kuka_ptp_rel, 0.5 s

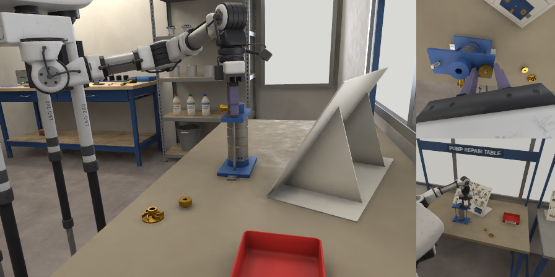R joints -62 96 78 85 -95 -102 116, 773 192 182, 0 -1 -100, 64 -76 1, 36. Torso joints 651. Base. Camera 1200 -474 322, -59 76 -26, 80 60 -5

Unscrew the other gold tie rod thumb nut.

PTP_REL {A1 -0.01, A2 -0.01, A3 -0.03, A4 0.01, A5 0.00, A6 0.01, A7 -0.27}
GRIP(18.9)
